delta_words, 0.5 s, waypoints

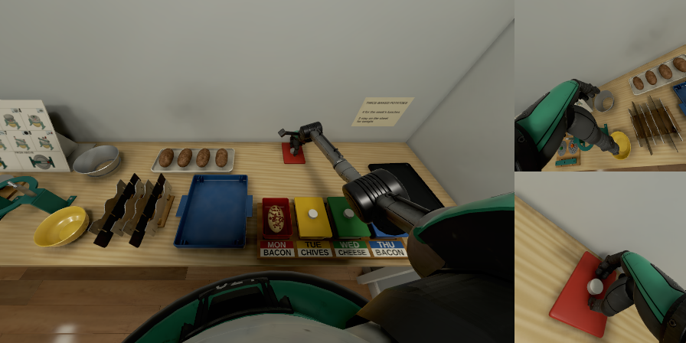R 183 583 619, 0 100 1, 0 -1 100, 45, tips 15 17 124, 24 77 125, 6 77 125, -10 41 66, -22 39 60. L -482 124 271, 0 100 -1, 21 -1 -98, 96, tips 15 12 123, 21 -106 124, 4 -106 125, -13 -107 122, -28 -104 102. Base. Head -12 50. Camera 608, 0 77 63, 100 0 0

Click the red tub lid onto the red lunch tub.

R down 2 close 16t500507500i500492500m500490500r500500500l501500500 L right 0 B500500500
